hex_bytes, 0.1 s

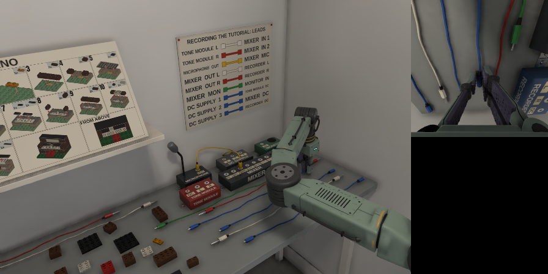R 361 672 1042, 13 98 14, -51 -6 86, 11. Base. Camera 706, -3 43 90, 100 8 0

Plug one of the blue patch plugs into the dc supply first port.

7E882070A7C880E828F2D800800800
